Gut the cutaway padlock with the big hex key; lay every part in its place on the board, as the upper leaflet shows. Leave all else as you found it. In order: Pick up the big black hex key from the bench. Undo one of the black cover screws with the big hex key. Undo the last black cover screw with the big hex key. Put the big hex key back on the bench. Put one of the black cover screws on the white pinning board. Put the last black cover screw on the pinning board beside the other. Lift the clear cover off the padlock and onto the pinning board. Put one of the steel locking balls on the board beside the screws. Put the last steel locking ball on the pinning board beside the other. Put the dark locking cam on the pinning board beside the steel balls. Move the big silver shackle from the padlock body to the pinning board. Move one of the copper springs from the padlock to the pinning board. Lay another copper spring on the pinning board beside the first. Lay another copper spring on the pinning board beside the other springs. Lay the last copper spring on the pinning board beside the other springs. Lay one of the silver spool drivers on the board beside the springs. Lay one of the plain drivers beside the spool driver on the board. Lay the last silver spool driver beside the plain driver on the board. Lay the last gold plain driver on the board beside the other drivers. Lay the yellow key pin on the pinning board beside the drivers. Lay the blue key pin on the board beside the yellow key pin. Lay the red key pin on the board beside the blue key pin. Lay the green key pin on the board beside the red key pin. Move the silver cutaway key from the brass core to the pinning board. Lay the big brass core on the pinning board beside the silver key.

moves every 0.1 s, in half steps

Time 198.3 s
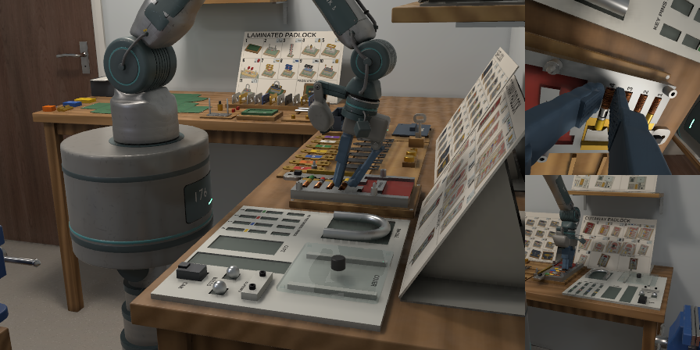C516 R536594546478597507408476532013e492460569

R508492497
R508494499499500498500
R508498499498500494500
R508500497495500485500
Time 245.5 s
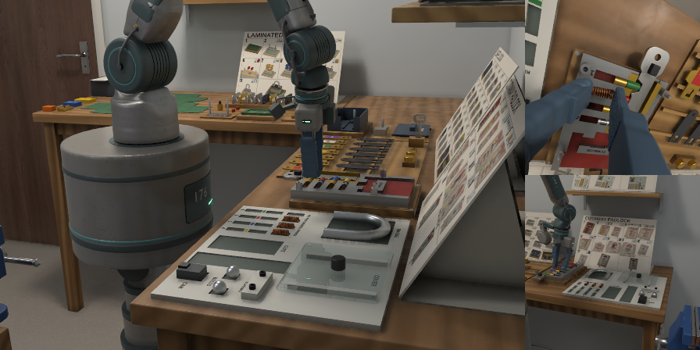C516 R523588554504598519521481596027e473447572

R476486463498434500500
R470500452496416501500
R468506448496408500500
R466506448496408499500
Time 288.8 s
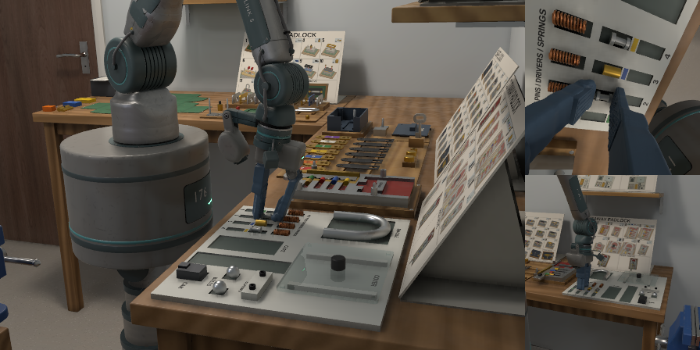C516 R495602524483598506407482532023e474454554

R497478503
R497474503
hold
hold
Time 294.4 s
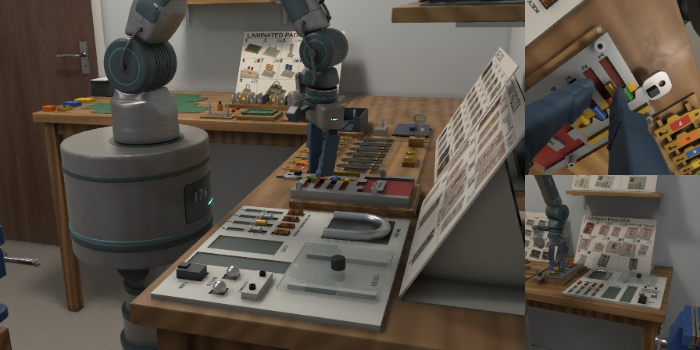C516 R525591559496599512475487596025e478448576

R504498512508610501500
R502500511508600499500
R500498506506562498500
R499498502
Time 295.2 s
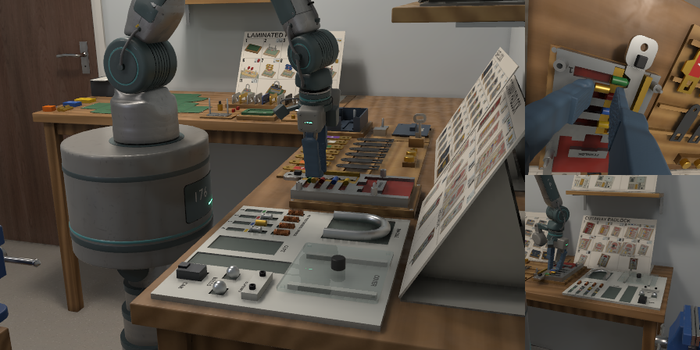C516 R526591561505599516533483593025e476447575

R496518501
R496514495
R493502486
R492498482
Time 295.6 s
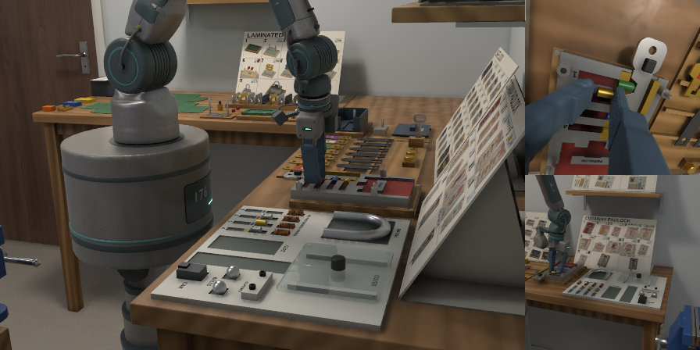C516 R525593559505598517533483593025e477448573

R492500484
R494506489
R497512497
R498510501
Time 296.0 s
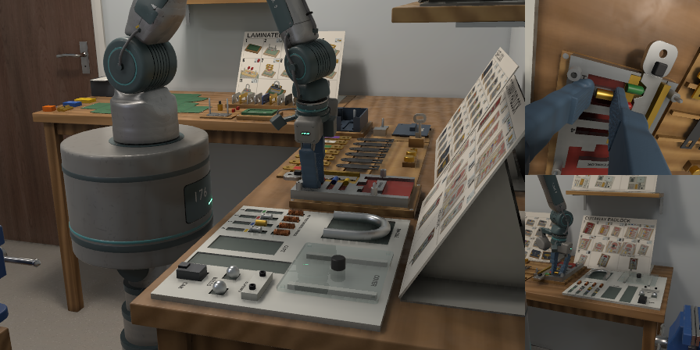C516 R524595557505599517533483593024e478449571

hold
hold
R499502503502500499490
R499502503502500499490
R499502503500500500489
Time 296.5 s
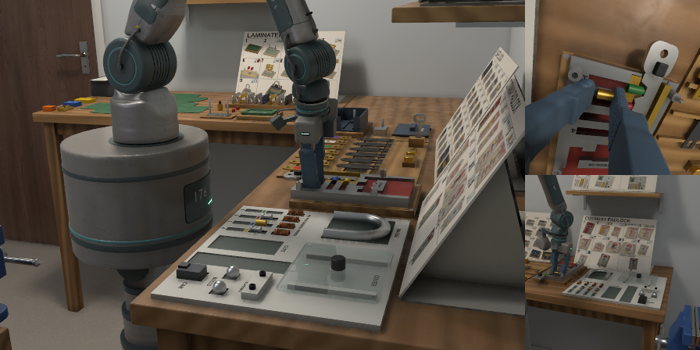C516 R524595557505598517533483593021e478450571

hold
hold
hold
R499502504502500499492
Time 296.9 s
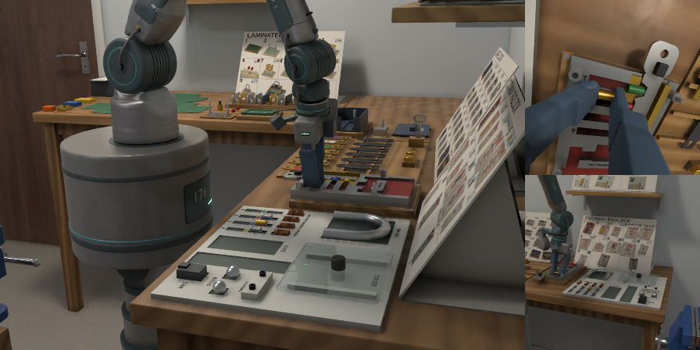C516 R524595557505598517533483593019e478450571

hold
hold
R499484503
R497470503
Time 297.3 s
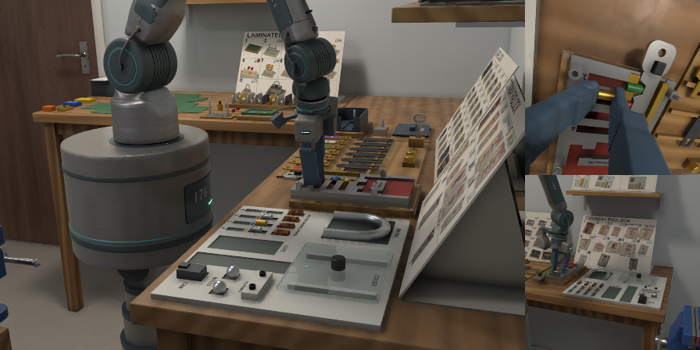C516 R524593557505598517533482593019e477449571

R497474503
hold
hold
hold
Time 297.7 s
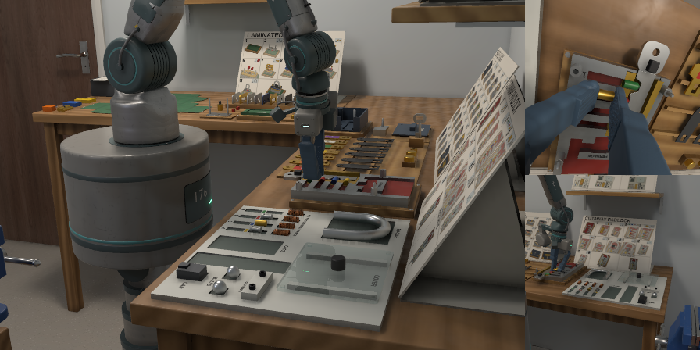C516 R524591557505598517533482593019e475448572

R492478496500488500500
R483464489500472500500
R468474476500450500500
R457496465498430500500
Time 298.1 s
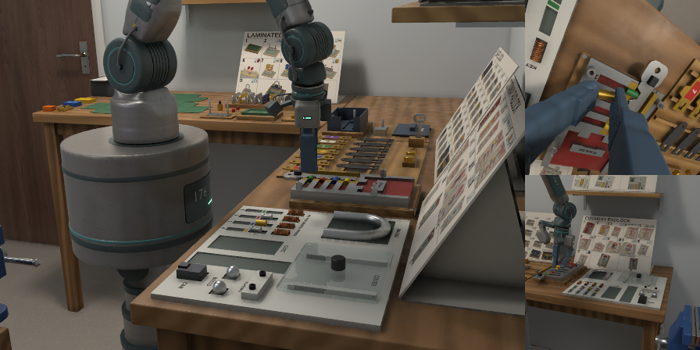C516 R519587553501598518505482598019e472446572

R453506459498422500500
R453506458500420500500
R453506459500418502500
R453506458497418501500
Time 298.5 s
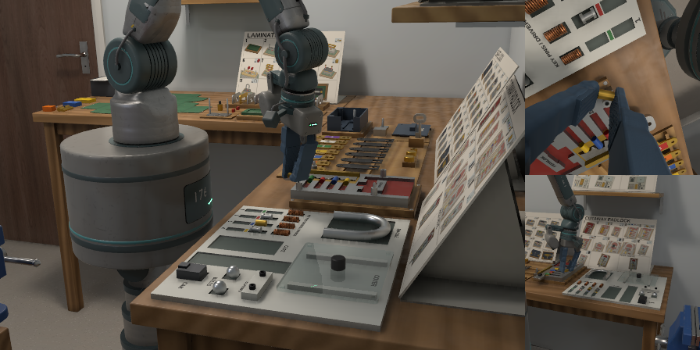C516 R509589544490598516447482583019e471447568

R453506461497420501500
R453506462499422502500
R460512464499428501500
R467520472498438501500
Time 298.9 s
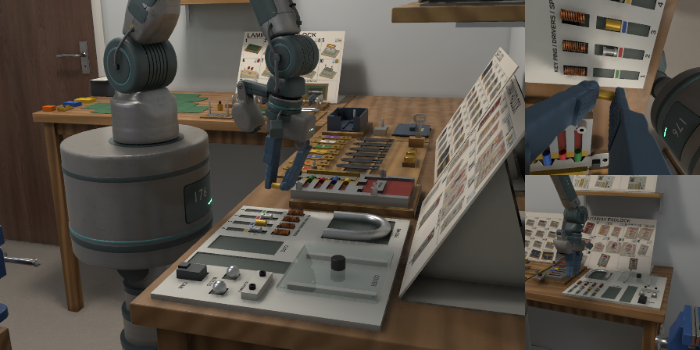C516 R500591535484598509411482542019e470448565

R480536484498464501500
R489546494498488501500
R496532499
R498508501
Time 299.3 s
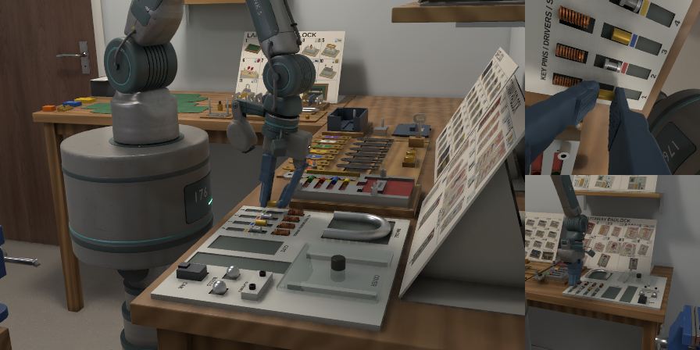C516 R498599533482598506407481532019e474452560

hold
hold
R499508503
R499518504
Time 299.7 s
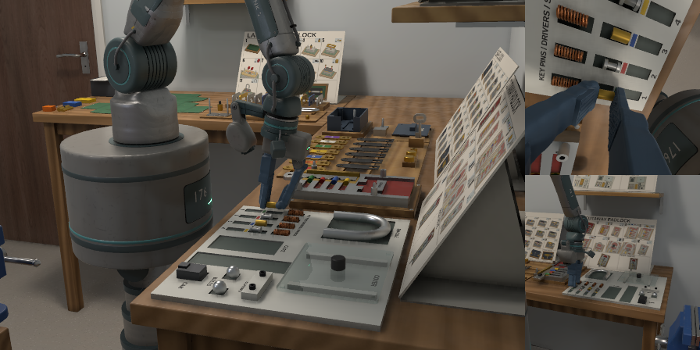C516 R498600534482598506407481532019e475452560

R499514503
R499502503
hold
hold
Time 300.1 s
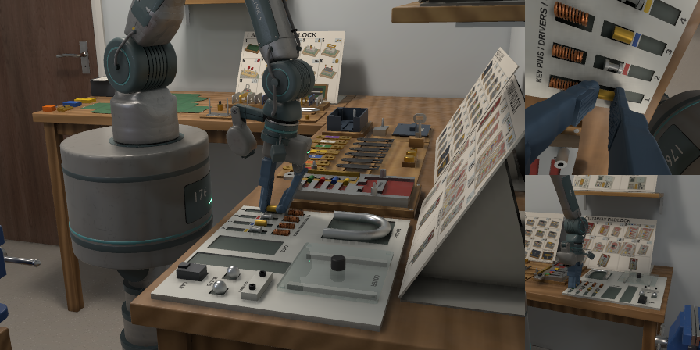C516 R498601534482598506407481532019e476453559

R499498503499500498515
R499498503499500498504
hold
hold
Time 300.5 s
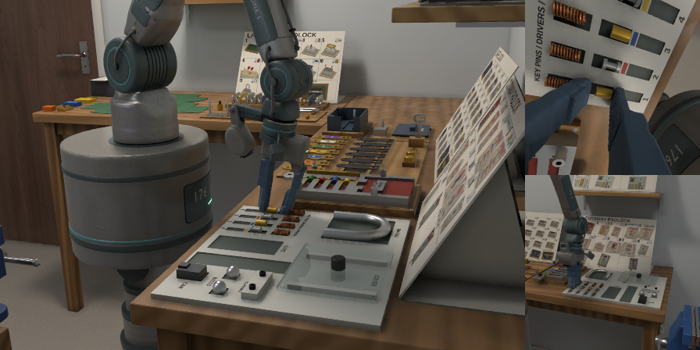C516 R498601534483598506407482533024e475453559

R502498499
R501486502
R499474503
R497478503
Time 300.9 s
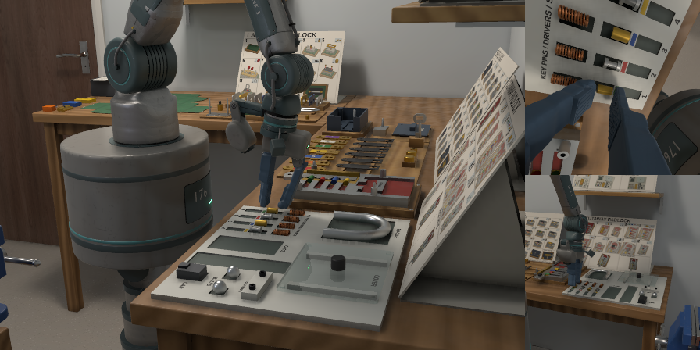C516 R498598534483598506407482532023e474451560

hold
hold
hold
R502464506500500500490
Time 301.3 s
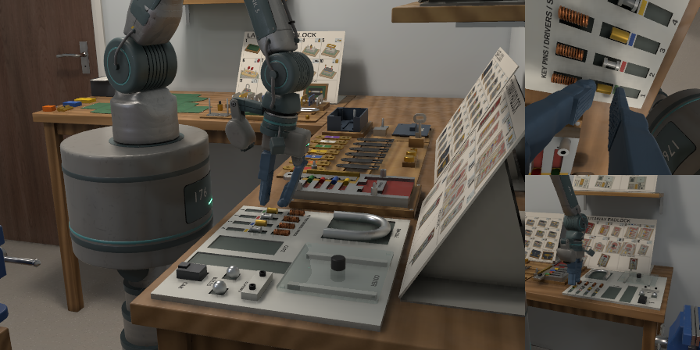C516 R498597534483598506407482532023e474451561

R510434511
R539444527501500502500
R567474543501500504500
R585492551501500504500
